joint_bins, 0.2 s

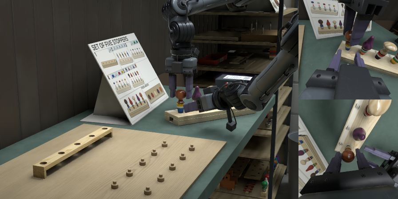R joints 65 1 -79 46 -80 -25 55, 545 -19 96, 0 0 -100, -97 25 0, 46. L joints 37 35 -96 88 26 -11 51, 499 20 64, 70 -62 -36, -67 -75 0, 43. Torso joints 687. Base. Camera 370 1478 439, 18 -96 -23, -98 -18 -1

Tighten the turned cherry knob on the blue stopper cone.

133 128 114 130 132 140 58 124 128 128 128 128 128 128 128 117 128 128 128 128
